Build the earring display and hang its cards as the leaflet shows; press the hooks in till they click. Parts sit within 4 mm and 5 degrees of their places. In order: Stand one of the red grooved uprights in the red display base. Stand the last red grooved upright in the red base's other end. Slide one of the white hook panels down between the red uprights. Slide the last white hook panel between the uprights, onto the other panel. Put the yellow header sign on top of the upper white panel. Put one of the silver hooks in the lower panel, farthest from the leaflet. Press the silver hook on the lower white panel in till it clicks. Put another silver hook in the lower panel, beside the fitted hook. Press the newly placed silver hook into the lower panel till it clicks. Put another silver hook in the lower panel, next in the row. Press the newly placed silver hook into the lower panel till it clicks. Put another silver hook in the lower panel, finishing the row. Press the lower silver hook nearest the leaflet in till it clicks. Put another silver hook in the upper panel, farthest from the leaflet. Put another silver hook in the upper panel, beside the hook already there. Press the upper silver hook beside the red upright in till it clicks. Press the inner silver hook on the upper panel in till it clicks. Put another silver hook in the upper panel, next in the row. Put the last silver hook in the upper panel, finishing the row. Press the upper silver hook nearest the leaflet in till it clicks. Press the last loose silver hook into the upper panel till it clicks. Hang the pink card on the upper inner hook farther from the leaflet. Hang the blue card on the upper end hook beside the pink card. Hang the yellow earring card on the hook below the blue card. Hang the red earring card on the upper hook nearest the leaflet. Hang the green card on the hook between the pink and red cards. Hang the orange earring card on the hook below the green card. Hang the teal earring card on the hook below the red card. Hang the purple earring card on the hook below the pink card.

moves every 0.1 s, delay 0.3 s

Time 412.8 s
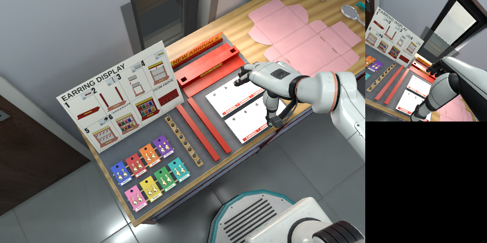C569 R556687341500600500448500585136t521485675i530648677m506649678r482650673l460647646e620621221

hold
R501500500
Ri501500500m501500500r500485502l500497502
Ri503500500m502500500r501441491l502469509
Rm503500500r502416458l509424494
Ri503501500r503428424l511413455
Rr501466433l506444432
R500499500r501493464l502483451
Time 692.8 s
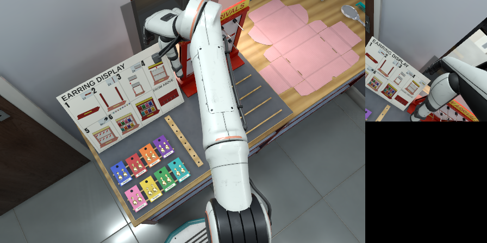C569 R485675375500600501438499579136t522484675i533644679m509649678r486557597l470555587e525623249

R496512483487512506500t499512500i500490500m500488500
R495515479485514507500t499513500i500488500m500488500
R495516477484516507500t500514500i500488500m500488500
R494516477483517506500t500513500i500489500m500488500
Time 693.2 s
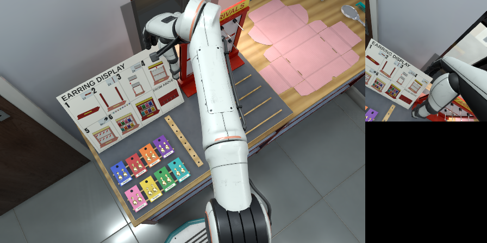C569 R484679371495599491447505584116t522497676i533634678m509635678r486557594l470555585e525623249

R494517476482517505500t500512500i500488500m500488500
R495518476483517504500t500504500i500498500m500498500
R495517476484518503500t501521498i499489499m500490498r500500497l500501497
R494517475483519501500t500502500i500497500m500496500r500500499l501500500
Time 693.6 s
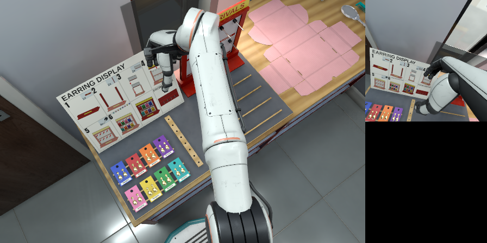C569 R481686360480593470468522592085t521513676i534619678m509620678r486557594l470555585e525622248

R494517475484518500500t500504500m500497500
R494518474484518500500t500493501m500501501r500500501
R495518474484519499500r500500501
R494517474485519498500t500498500
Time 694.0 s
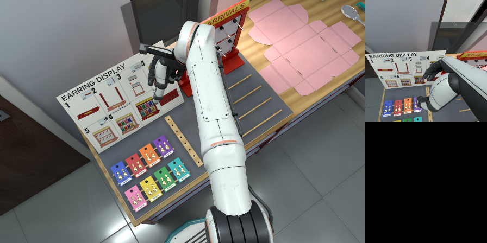C569 R477693349465583456493545589064t522525676i533610678m509611677r486557593l470556584e524620245

R494517474486519497500
R494517473486519496500
R494518473486519495500
R493517473487520494500
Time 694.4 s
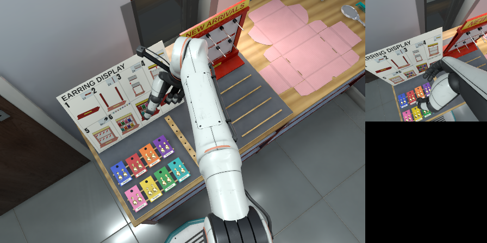C569 R474701338452572450518564575069t522521677i533611678m509612678r486557594l470555585e523618242

R493516473487520493500
R493517472487519492500
R493517472488519491500
R493516472489520491500
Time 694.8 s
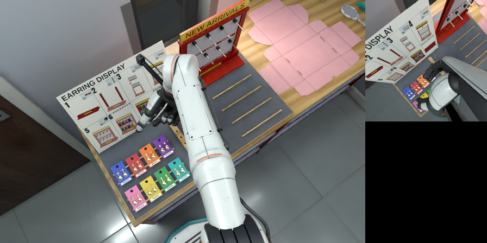C569 R471709326441566453543574551069t521521676i533611678m509612678r486557594l470555585e521616238

R493515472490520490500
R493516472490519489500
R492516472491519488500
R492516473492519488500
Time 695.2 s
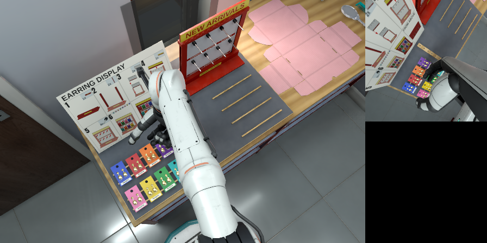C569 R467717315436567461564574521069t521521676i533611678m509612678r486557594l470555585e519615235

R492515473493519487500
R491515473493519486500
R491516472494519486500
R491516473495519485500
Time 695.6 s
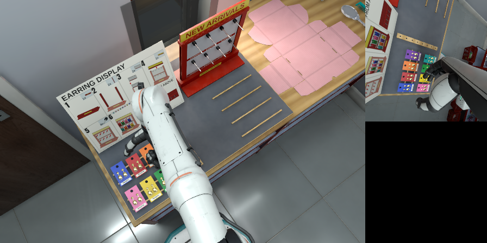C569 R464724304438574472578562490069t521521676i533611678m509612678r486557594l470555585e516615233

R491516473495519485500
R490516474496518485500
R491517475497517484500
R490517475498517483500
